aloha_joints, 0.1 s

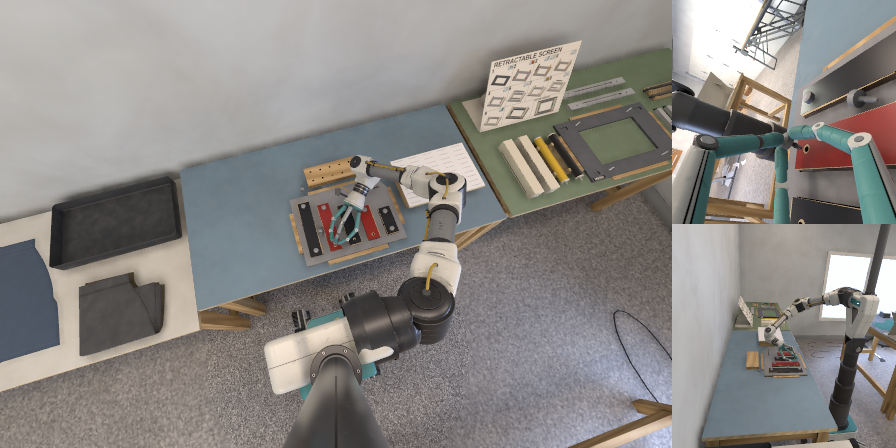R joints 64 42 -98 74 147 -87 60, 360 -126 60, -66 68 -33, 23 -23 -95, 9, tips 0 -6 196, 14 5 199, -12 3 198. Torso joints 501. Base. Camera 31 -26 1139, 34 -10 -93, -30 -95 0
[1.125, 0.738, -1.718, 1.287, 2.560, -1.523, 1.042, 0.05, 0.000, -0.006, 0.196, 0.014, 0.005, 0.199, -0.012, 0.003, 0.198, 0.501, 0.000, 0.000, 0.000]

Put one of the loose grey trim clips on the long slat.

[1.118, 0.739, -1.714, 1.286, 2.558, -1.520, 1.024, 0.00, 0.000, 0.000, 0.194, -0.008, -0.002, 0.191, 0.010, -0.003, 0.190, 0.501, 0.000, 0.000, 0.000]
